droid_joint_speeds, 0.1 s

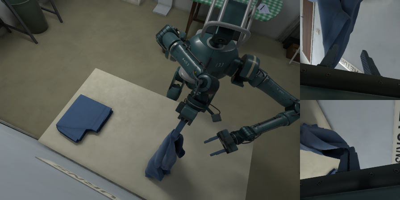R joints 139 0 -119 58 105 -74 -29, 611 -28 1328, 70 -13 -70, 70 -12 71, 2. L joints 80 72 -94 118 64 0 -163, 520 171 1076, 68 -71 -18, 72 69 -1, 55. Torso joints 417. Base. Camera 822 -65 1915, -44 -16 -88, -41 91 4

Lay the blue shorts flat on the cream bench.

[0.00, 0.00, 0.00, 0.01, 0.00, 0.00, 0.01, 1.00, -0.14, -0.21, -0.18, -0.52, -1.58, 0.85, 1.37, 0.50, 0.002, 0.000, 0.000, 0.00]
